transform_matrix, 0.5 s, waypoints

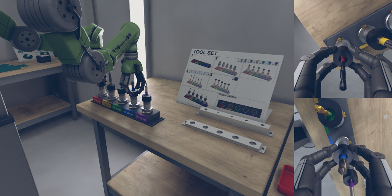R 417 -80 116, 0 0 -100, 97 -24 0, 21, tips 19 -18 146, 18 19 146, -18 19 146, -18 -18 146. L 415 167 115, 0 0 -100, -48 -88 0, 21, tips 19 18 145, 18 -19 146, -18 -16 145, -18 17 146. Base. Camera -160 -694 425, 68 63 -38, 66 -75 -4
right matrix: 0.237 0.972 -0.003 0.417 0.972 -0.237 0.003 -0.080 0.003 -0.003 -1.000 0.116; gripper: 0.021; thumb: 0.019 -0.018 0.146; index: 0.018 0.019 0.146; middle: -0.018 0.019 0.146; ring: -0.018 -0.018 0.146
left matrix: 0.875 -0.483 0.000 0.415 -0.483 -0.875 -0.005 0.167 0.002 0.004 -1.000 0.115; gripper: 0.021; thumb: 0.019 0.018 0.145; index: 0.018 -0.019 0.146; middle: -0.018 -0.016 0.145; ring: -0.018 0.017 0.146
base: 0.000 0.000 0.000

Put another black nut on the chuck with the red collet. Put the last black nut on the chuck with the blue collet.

right matrix: -0.424 0.906 -0.005 0.417 0.906 0.424 0.001 -0.080 0.003 -0.004 -1.000 0.116; gripper: 0.035; thumb: 0.019 -0.026 0.146; index: 0.018 0.025 0.146; middle: -0.018 0.027 0.146; ring: -0.018 -0.027 0.146
left matrix: 0.962 -0.272 0.004 0.415 -0.272 -0.962 0.000 0.167 0.004 -0.001 -1.000 0.117; gripper: 0.028; thumb: 0.019 0.023 0.146; index: 0.018 -0.022 0.146; middle: -0.018 -0.021 0.146; ring: -0.018 0.021 0.146
